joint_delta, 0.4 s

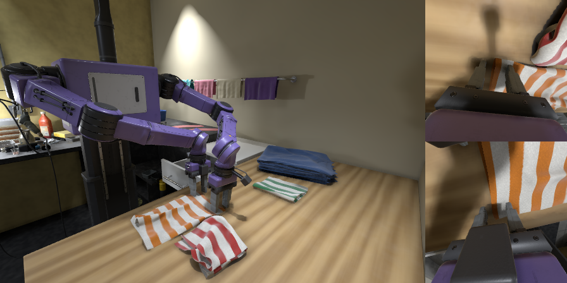R joints 70 -17 73 68 -82 -92 125, 378 169 835, 9 -7 -99, -11 -99 6, 43. L joints 61 38 97 88 -81 -92 -108, 507 153 834, -6 -5 -100, -11 -99 6, 44. Torso joints 829. Base. Camera 898 -303 1230, -66 70 -26, 73 69 1

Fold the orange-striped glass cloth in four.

R499501499501498503499494 L497501500499498506496495 B500500500
